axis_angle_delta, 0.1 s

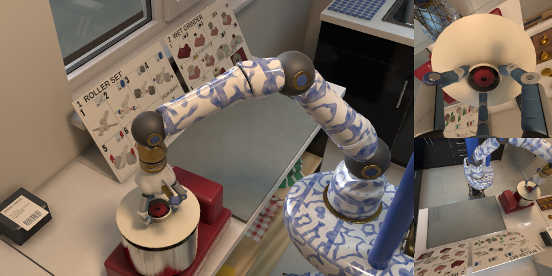R 434 382 1093, -1 0 -100, 82 57 -1, 59, tips 0 -36 146, 33 20 146, -33 19 146. Base. Camera -37 912 1961, 39 -62 -67, -84 -54 1

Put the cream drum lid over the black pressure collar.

position: -0.1 0.0 -0.5; gripper: 4.4; thumb: 0.0 2.6 -1.0; index: -3.6 -2.0 -1.9; middle: 3.5 -2.1 -1.8
base: 0.0 0.0 0.0
